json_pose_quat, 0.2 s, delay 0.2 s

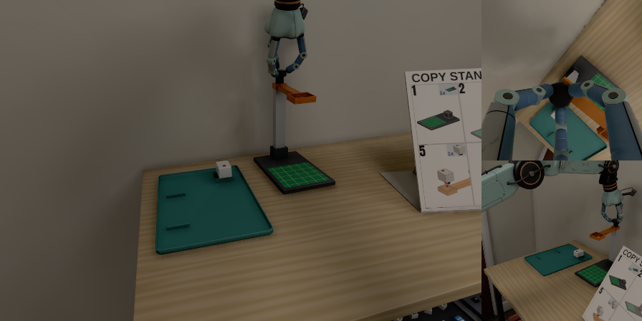R 753 -89 267, 32 -4 -95, -94 -17 -31, 29, tips 0 -22 145, 19 8 143, -22 11 145. Base. Camera -3 222 355, 89 -23 -39, -26 -96 -4
{"arm": {"position": [0.753, -0.089, 0.267], "rotation": [0.090, -0.751, 0.639, -0.139], "gripper": 0.029, "thumb": [0.000, -0.022, 0.145], "index": [0.019, 0.008, 0.143], "middle": [-0.022, 0.011, 0.145]}, "base": [0.000, 0.000, 0.000]}

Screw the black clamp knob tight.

{"arm": {"position": [0.756, -0.089, 0.258], "rotation": [0.038, -0.931, 0.328, -0.158], "gripper": 0.053, "thumb": [0.000, -0.036, 0.146], "index": [0.030, 0.017, 0.147], "middle": [-0.029, 0.017, 0.146]}}
